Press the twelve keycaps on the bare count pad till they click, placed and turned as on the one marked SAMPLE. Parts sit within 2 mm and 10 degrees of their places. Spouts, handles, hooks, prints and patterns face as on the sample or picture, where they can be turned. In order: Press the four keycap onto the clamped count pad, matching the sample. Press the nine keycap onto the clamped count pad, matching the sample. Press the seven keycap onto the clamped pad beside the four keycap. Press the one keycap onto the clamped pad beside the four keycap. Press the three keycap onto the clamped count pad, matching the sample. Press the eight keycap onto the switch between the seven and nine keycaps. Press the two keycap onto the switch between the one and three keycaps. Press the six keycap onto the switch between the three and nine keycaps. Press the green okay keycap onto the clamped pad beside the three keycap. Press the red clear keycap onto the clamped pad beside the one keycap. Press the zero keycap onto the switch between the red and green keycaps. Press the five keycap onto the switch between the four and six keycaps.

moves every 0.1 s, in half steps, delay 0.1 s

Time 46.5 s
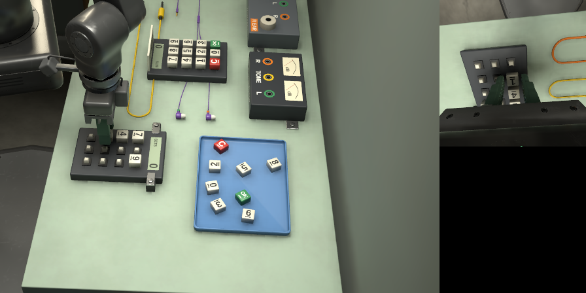C547 R461731465500600500501500600026e456583488

R501496502
R499486502
R500472500
R505462497500498500500
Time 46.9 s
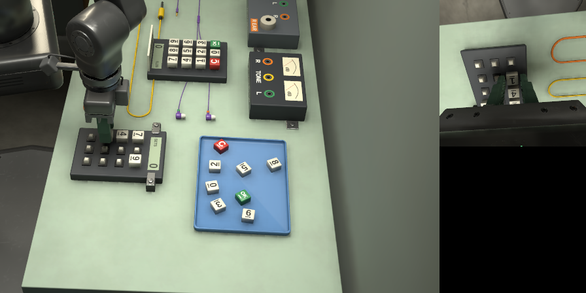C547 R461729465500600500501500600026e453580489

R516460490500494500503
R532474479500490500500
R549488468500486500500
R567498455500482500500
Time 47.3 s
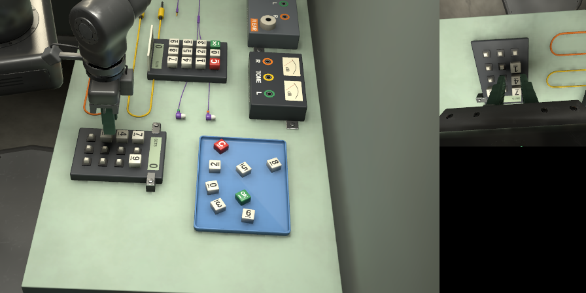C547 R466722461500600500496500600029e450578491

R583500445500478500500
R595500437500474500500
R602500431499470498500
R598502434499470498500
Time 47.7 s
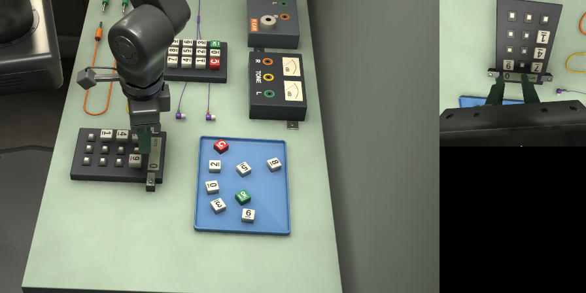C547 R485722449499600501478499598029e458585485

R591504438499474498500
R581510447499478498500
R569518455498480501500
R552522463498484501500
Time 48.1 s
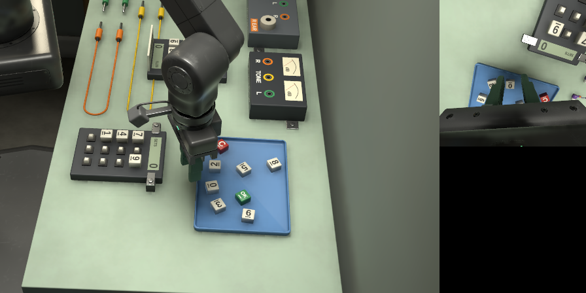C547 R504724436500600501460499592029e467595480

R540520473499488498500
R526516483499492498500
R514510490
R505504497499498498500
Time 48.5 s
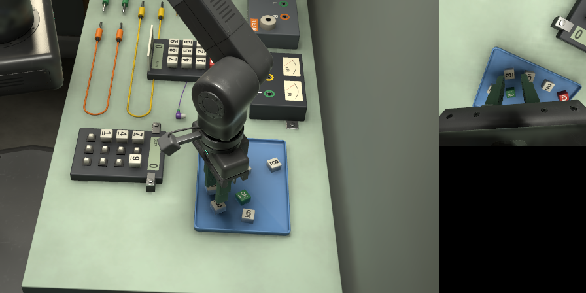C547 R512729430499600500453499588029e472601477

hold
R498498501
hold
hold
hold
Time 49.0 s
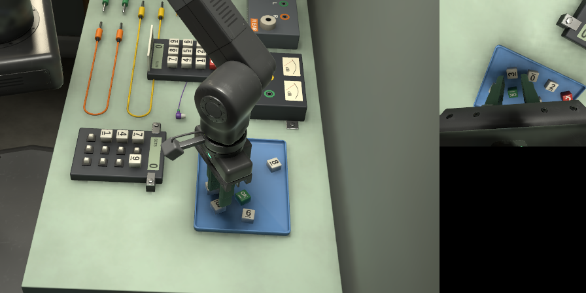C547 R513729430500600500452500588029e472601476

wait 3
R498510501
R498522499
R498526499
R498522501
R499512502
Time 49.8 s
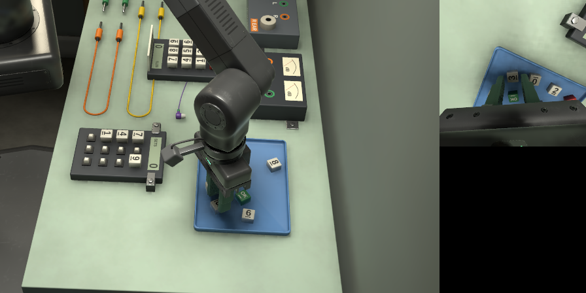C547 R513734429500600500452500588029e474604475

R499506502
hold
hold
R496498501500500500471
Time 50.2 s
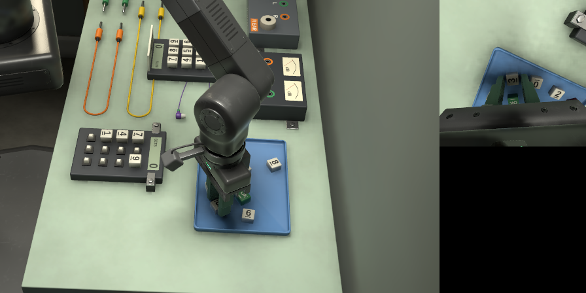C547 R513735429500600500452500588029e474605475

hold
hold
hold
hold
hold
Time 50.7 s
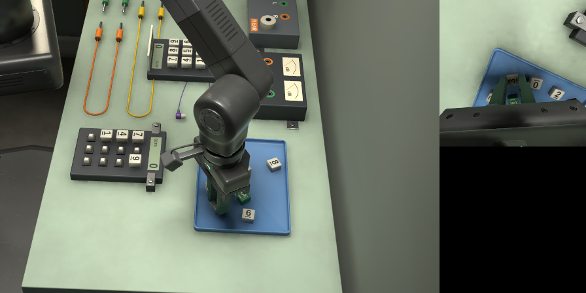C547 R512735429500600500452500588020e474605475

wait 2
R498484501
R499466502
R491450505500496500500
R481444507500490500500
R464454514500480500500
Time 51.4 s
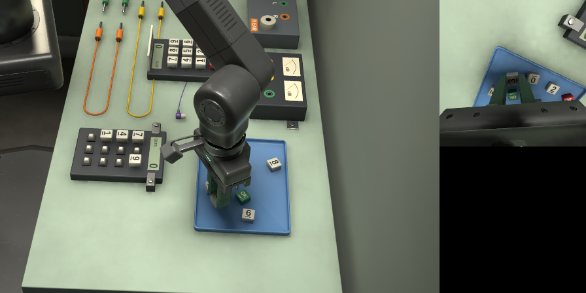C547 R511728430500600500450500587020e470599477

R448470522500470500500
R429484529500460500500
R416494533500452500500
R403498538500444500500
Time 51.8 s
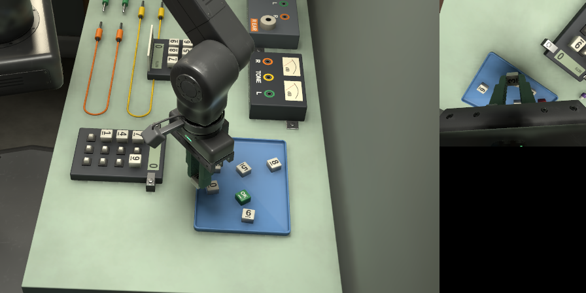C547 R499722435500600500430500572020e462590480

R395500542501440502500
R397500542498442501500
R405502538498446501500
R416506535501452502500
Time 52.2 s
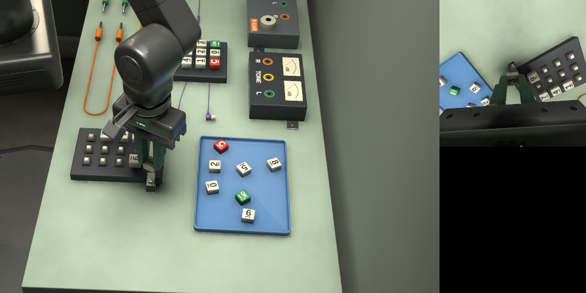C547 R478722443500600500407501536020e453583483

R429510529501458502500
R444510523500466500500
R457510518500474500500
R470510512500484500500
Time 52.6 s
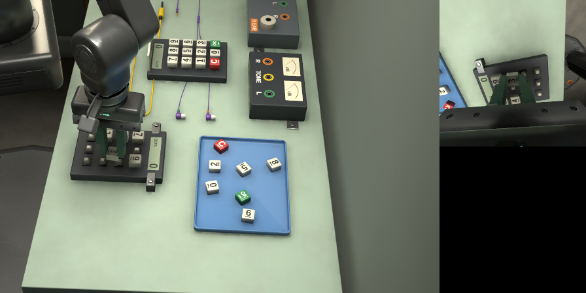C547 R464724449500600500400500508020e449581482

R481508507500490500500
hold
hold
hold
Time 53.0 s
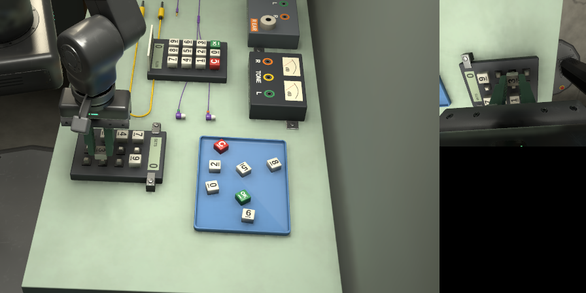C547 R460726450500600500400500501020e449581482

hold
hold
R501500502
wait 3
R499504502
R499510502
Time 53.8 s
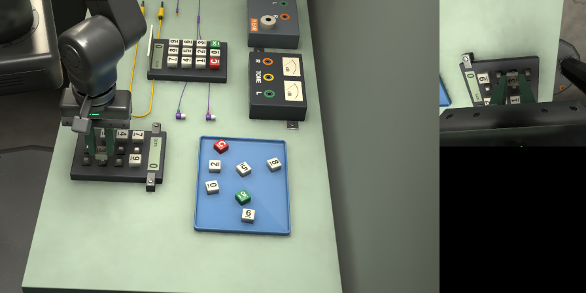C547 R461726450500600500400500501020e449581481

R499512502
R501512502
R501512502
R498512501
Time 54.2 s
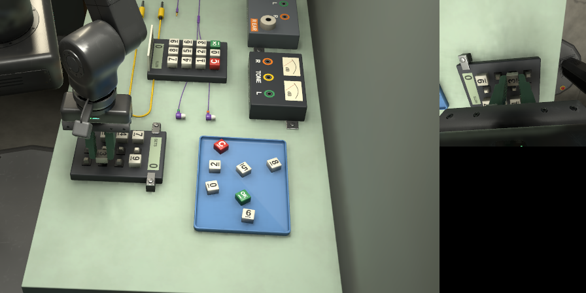C547 R461729450500600500400500501020e452583480

R498514501
R498516501
R501520502
R501528502
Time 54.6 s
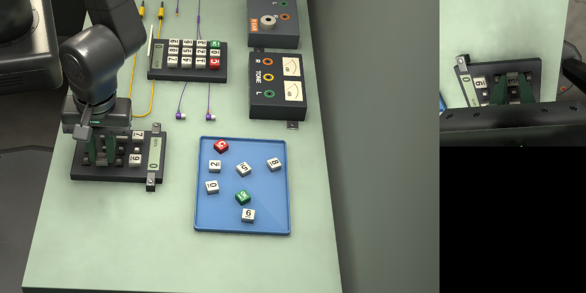C547 R461731450500600500400500501020e453585479

hold
hold
R498512501
R498502501500500500510
R498498501500500500506
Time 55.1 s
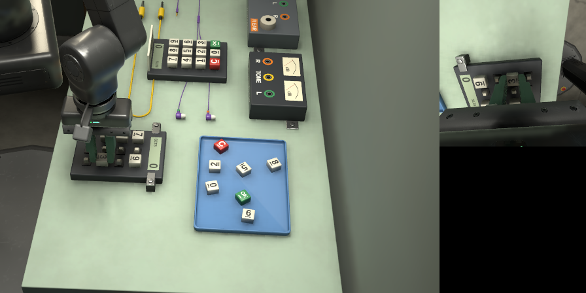C547 R461731450500600500400500501020e452585479

hold
hold
R501496502
R501486502
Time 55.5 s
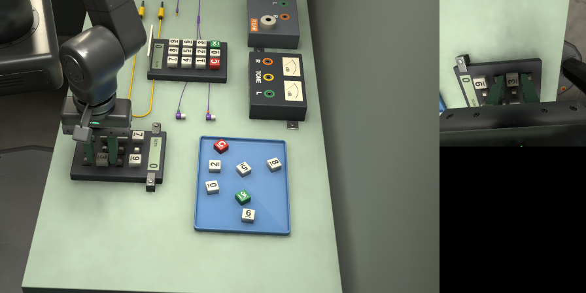C547 R461731450500600500400500501026e452584479

R501472502
R507462502500498500500
R519460503500496500500
R540472504500494500503
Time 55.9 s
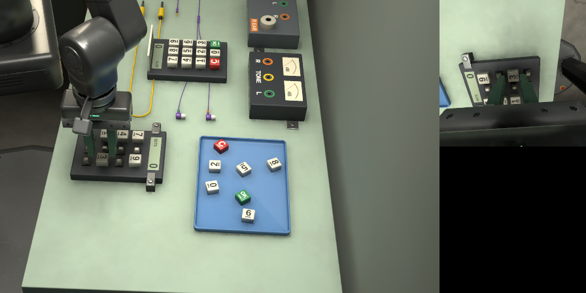C547 R462725450500600500400500500026e448580484

R559488505500490500500
R583498507500486500500
R602500508500482500500
R618500508500480500500
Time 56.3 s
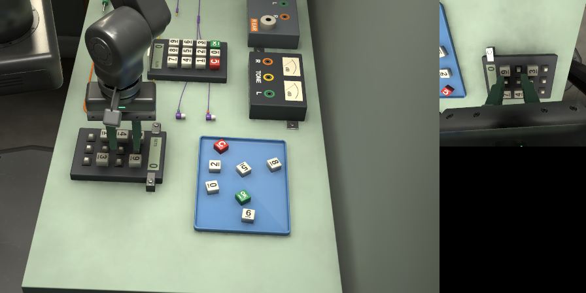C547 R477722451500600500400500492029e455582487

R626500508500480500500
R629500509500478500500
R629498509500478500500
R622500507499480498500
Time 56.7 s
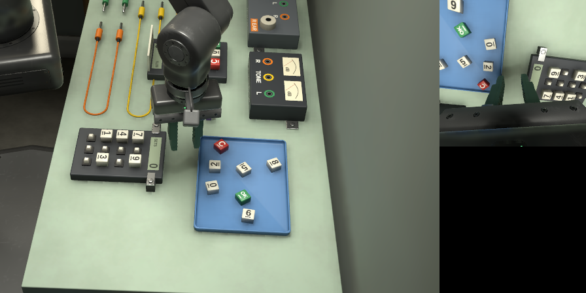C547 R504722452499600500403499476029e467590491

R612504507499482498500
R597512507501482498500
R582518505501486498500
R565520503499490498500
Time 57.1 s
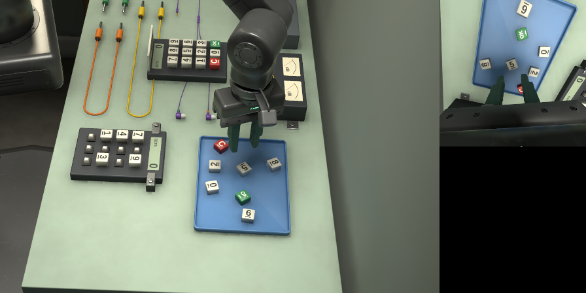C547 R528724454499600500407499463029e478599492

R551520503499492498500
R532516504500494500500
R519510503500496500500
R507504502
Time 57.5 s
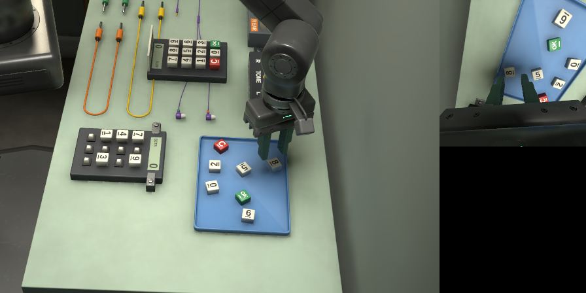C547 R538729454499600500409499458029e484606492

hold
R498498501499500498500
hold
hold
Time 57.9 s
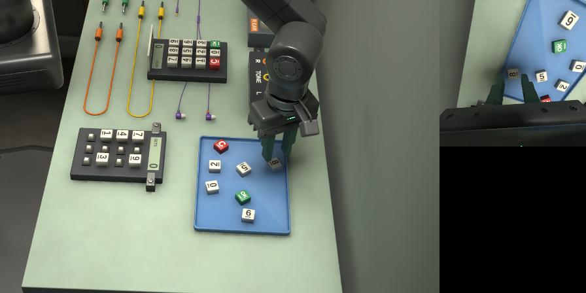C547 R538729454500600500410500457029e484606492

hold
hold
R496498501
R496496501
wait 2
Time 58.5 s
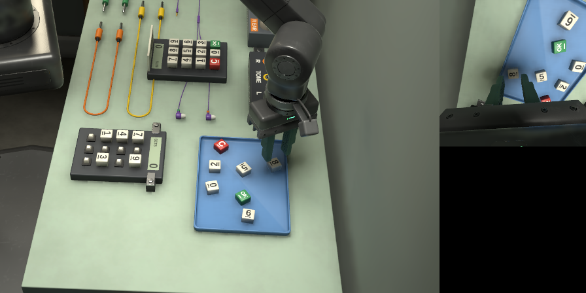C547 R538729454500600500410500457029e483605492

hold
R498510499
R496522499
R496526501
R498522501
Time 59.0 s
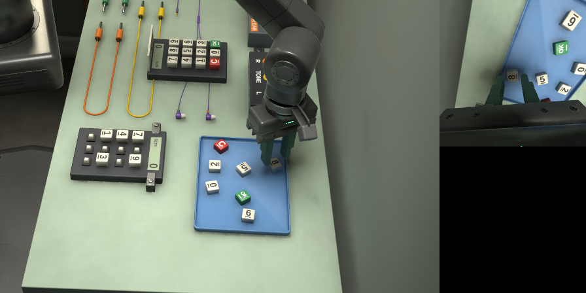C547 R538733454500600500410500457029e485608492

R498514501
R498506501
hold
hold
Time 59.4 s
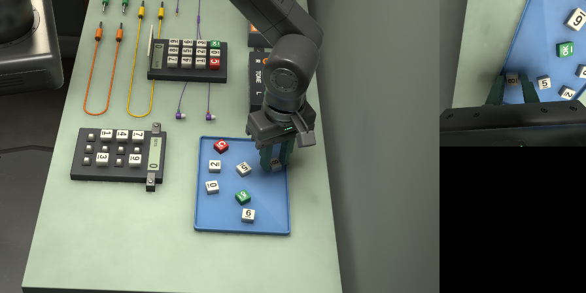C547 R538735454500600500410500457029e486609491

R499498502500500500471
hold
hold
hold
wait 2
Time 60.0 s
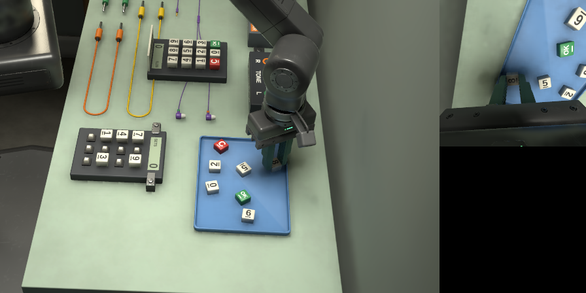C547 R538735454500600500410500457020e486609491

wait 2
R498482501
R496466501
R488452501500502500500
R476446502500504500500
R457452503500508500500
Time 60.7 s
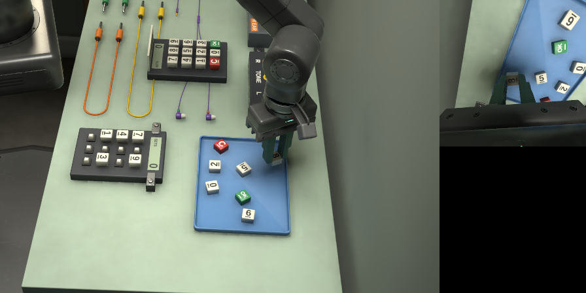C547 R537728454500600500409500458020e481603492

R439468504500512500500
R417486506500516500500
R396494507500522500500
R382498507500524500500
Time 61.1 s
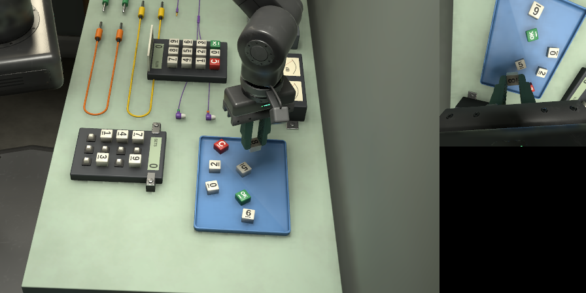C547 R522722455500600500405500468020e472593493

R373498507501526502500
R376500508501526502500
R384502508500524500500
R398506507500520500500
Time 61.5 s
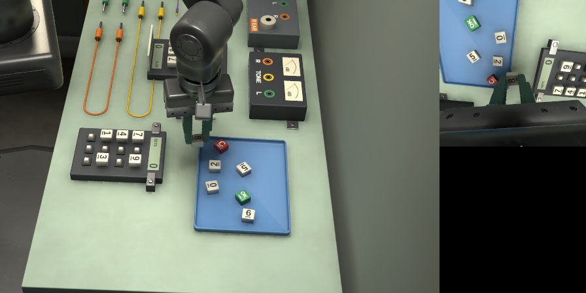C547 R496722456500600500401500487020e461584492

R415510506499518502500
R433512505499514502500
R447510504500510500500
R464508504500506500500
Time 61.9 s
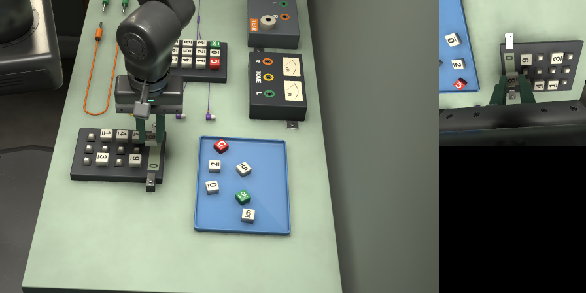C547 R479725457500600500400500499020e456582489

R478506502500504500500
hold
R496500501
hold
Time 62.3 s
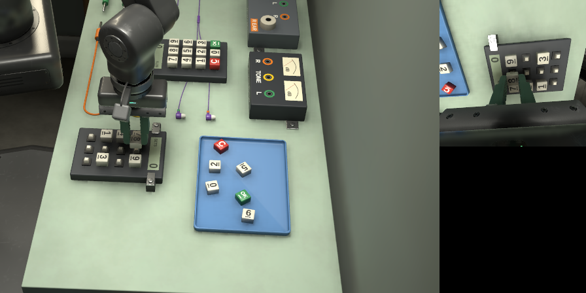C547 R475726457500600500400500501020e456582489

hold
hold
hold
R501500502
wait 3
R499504502
R499510502
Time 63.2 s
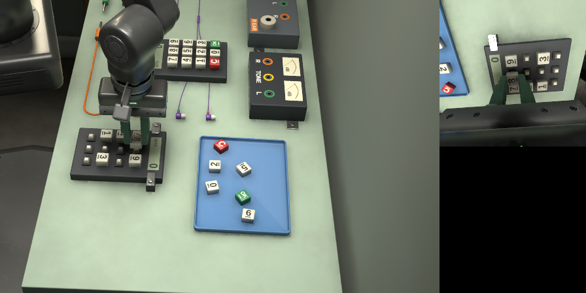C547 R475726457500600500400500501020e457583488

R498512501
R500512500
R501510502
R499510502
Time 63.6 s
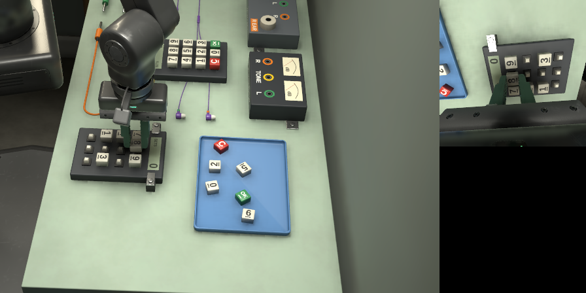C547 R475729457500600500400500501020e459584487

R498514501
R498518501
R499518502
R498524501
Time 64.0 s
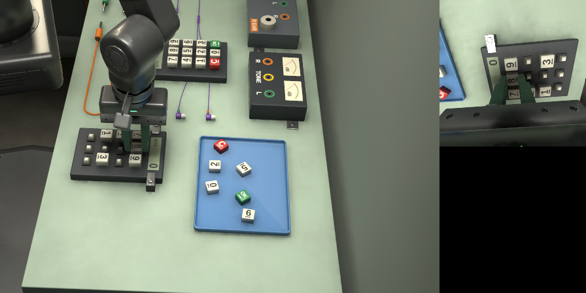C547 R475731457500600500400500501020e460586486

R498526501
hold
hold
R498512501
R498502501501500502510
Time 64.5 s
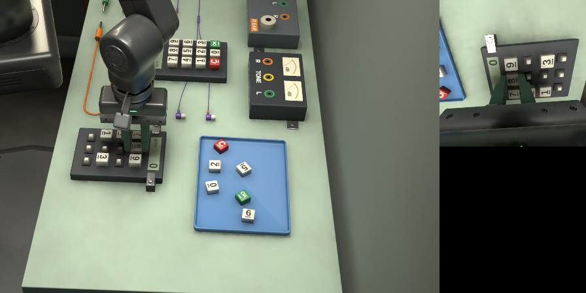C547 R475731457500600500400500501020e460586486

R498498501500500500506
hold
hold
R501496502
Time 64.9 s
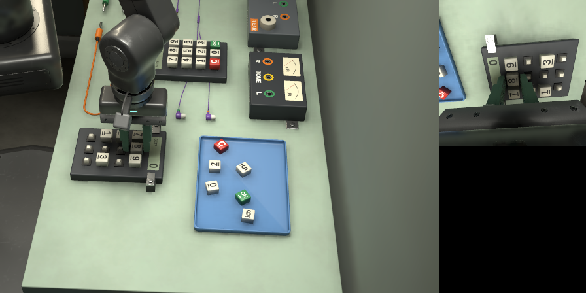C547 R475731457500600500400500501030e460586486

R501484502
R501472502
R506462500
R518460499
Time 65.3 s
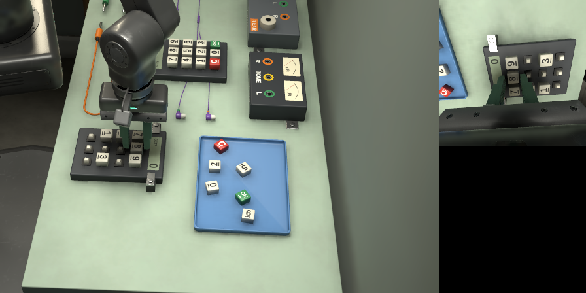C547 R476727457500600500400500501026e456582489

R538472496
R558488493501500502503
R578500489
R590504488
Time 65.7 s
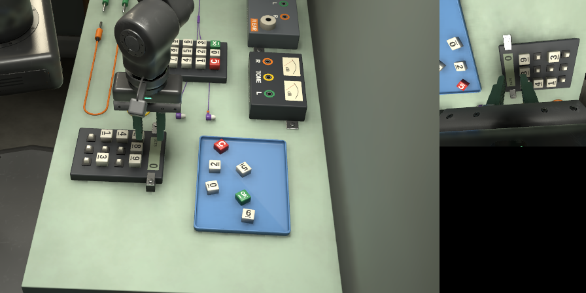C547 R486722456499600500400499501026e459583491

R590510488
R580516491
R564522493
R550522495
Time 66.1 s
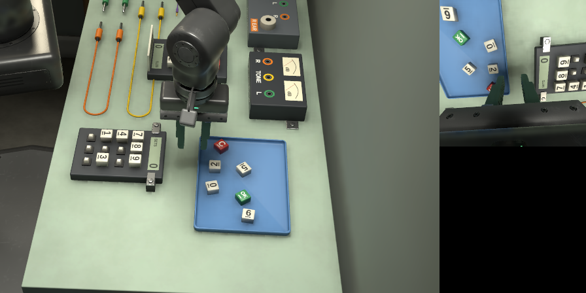C547 R504725453499600500400499501029e468591490

R534518495
R518512497
R506504500
R501500502
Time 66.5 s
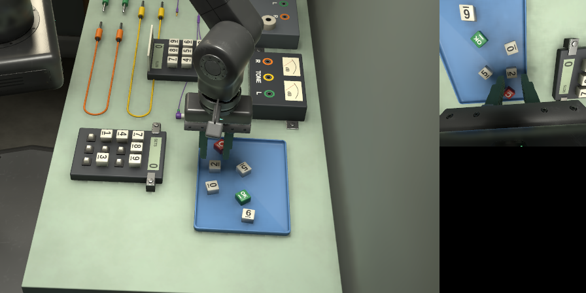C547 R511729452499600500400499501029e472595489

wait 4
R496498501
hold
hold
hold
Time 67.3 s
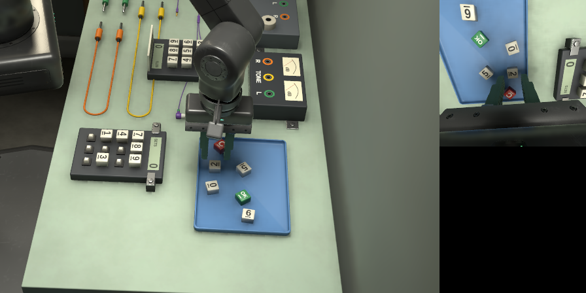C547 R511729452499600500400499501029e472595489

R498510499
R498522499
R498526499
R498522501
R498514501
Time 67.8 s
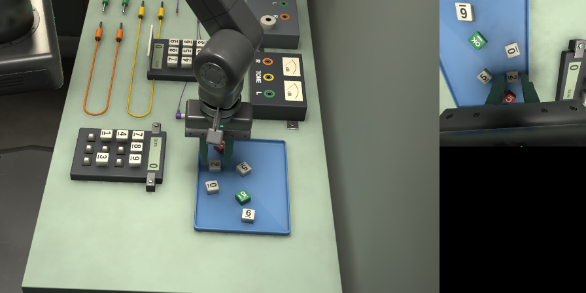C547 R511733452499600500400499501029e475598487

R498506501
hold
hold
R499498502499498498471
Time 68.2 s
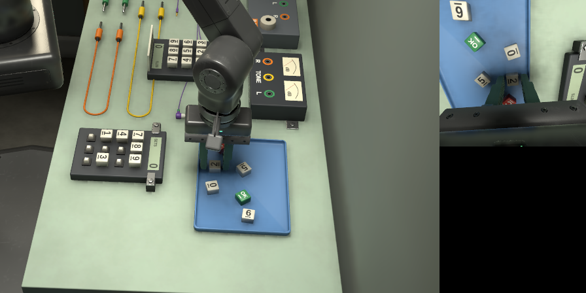C547 R511735452499600500400499501029e475599487

hold
R498498501500500500500
R498498501
hold
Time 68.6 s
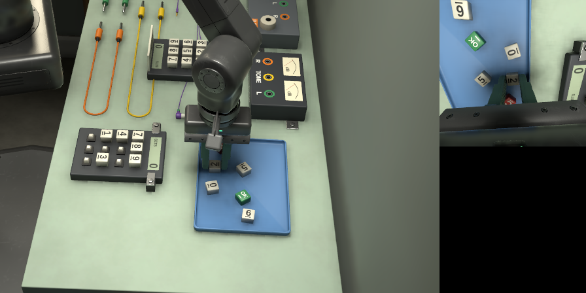C547 R511735452500600500400500500020e475598487

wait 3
R498484501
R496468501500502500500
R494452502500506500500
R490446503500514500500
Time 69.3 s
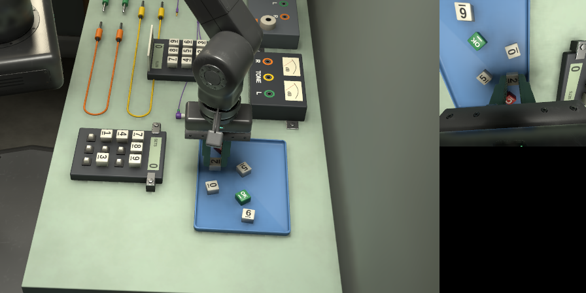C547 R511731452500600500400500502020e472595489

R482452503500528500500
R474468505500540500500
R468486504500556500500
R460496506500570500500
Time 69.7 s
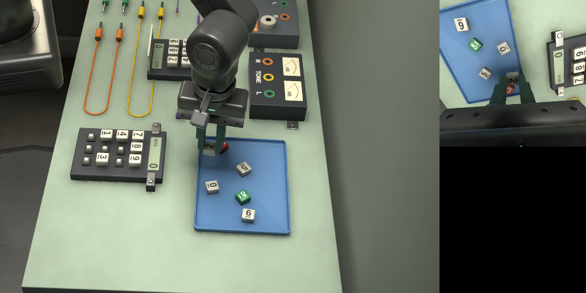C547 R507722452500600500403500525020e466589490

R454498506500578500500
R450498507500584500500
R448498508500588500500
R450498507500588500500
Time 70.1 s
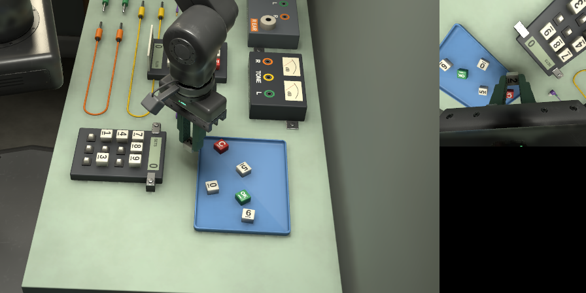C547 R497722453500600500435500576020e462585490

R450498507501588502500
R450500505501588502500
R450498505500590500500
R450498507500590500500
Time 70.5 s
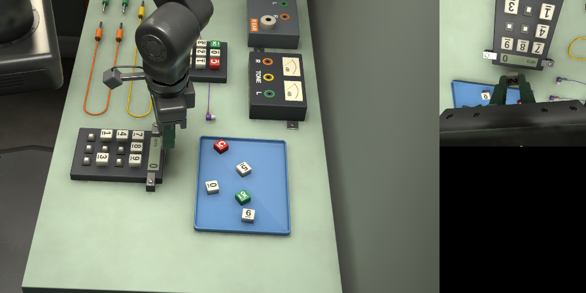C547 R487722454500600500495500600020e457582490

R450498507500588500500
R450500507500588500500
R450500507500588500500
R450498507500588500500
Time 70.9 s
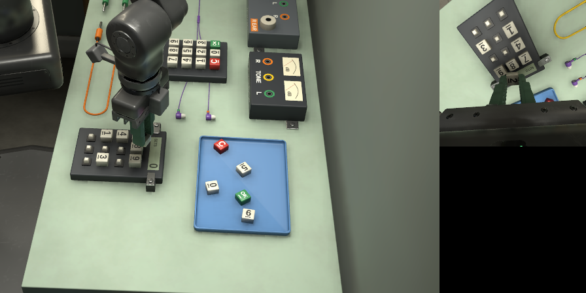C547 R476722456500600500558499582020e453580489

R452500507500584500500
R456502506501578502500
R462506506501568502500
R466510505500558500500
